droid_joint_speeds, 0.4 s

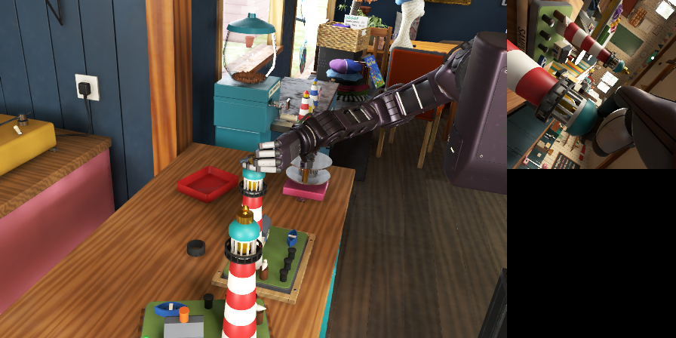R joints 36 49 -61 123 20 -15 -50, 484 -14 266, 94 30 -16, -31 95 -1, 0, tips 13 31 103, 15 39 101, 5 39 52, -9 36 47, -18 35 43. Torso joints 825. Base. Camera 256 769 652, 23 -87 -44, -96 -28 5

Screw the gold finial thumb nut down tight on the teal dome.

[-0.66, -0.58, 0.62, 0.23, -0.68, -0.82, 0.02, 1.00, 0.000, 0.000, 0.000, 0.000, 0.000, 0.000, 0.000, 0.000, 0.000, 0.000, 0.000, 0.000, 0.000, 0.000, 0.000, 0.002, 0.000, 0.000, 0.000]
